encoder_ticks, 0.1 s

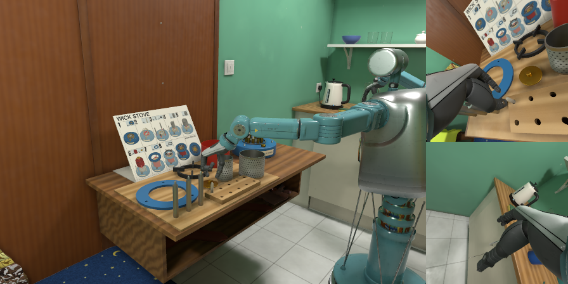R joints 115 97 -73 115 75 -91 42, 424 -521 249, 0 0 -100, 88 -48 0, 96, tips 15 -12 123, 21 106 124, 4 106 125. L joints 106 98 -94 59 96 -52 -8, 385 780 100, 0 -1 -100, -85 -53 0, 11, tips 15 -28 125, 15 -65 125, 7 -44 74. Torso joints 208. Base. Camera -422 1443 538, 74 -61 -29, -63 -78 2
3358,3156,1221,3357,2901,1015,2527,96,15,-12,123,21,106,124,4,106,125,3250,3159,975,2723,3137,1457,1955,11,15,-28,125,15,-65,125,7,-44,74,208,0,0,2048

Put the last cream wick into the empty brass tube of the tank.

3358,3156,1221,3357,2901,1015,2527,96,15,-12,123,21,106,124,4,106,125,3241,3159,959,2723,3150,1478,1951,11,15,-28,125,15,-66,125,7,-44,74,208,0,0,2048
